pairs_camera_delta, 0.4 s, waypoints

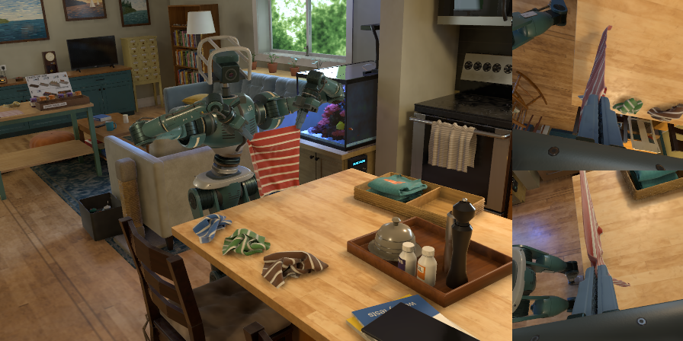R -28 -131 1964, 58 54 61, 60 23 -77, 3. L 173 -185 2099, -35 94 2, 59 23 -78, 2. Base. Camera 843, -5 -94 -33

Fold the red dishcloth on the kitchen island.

R: position x=-13 y=-1 z=+12 rotation rx=+1.6 ry=+0.7 rz=-2.2 grip=+2 | L: position x=-8 y=-2 z=+15 rotation rx=+0.1 ry=-0.2 rz=+0.5 grip=-2 | base forward=+0 left=+0 turn_left=+0.0
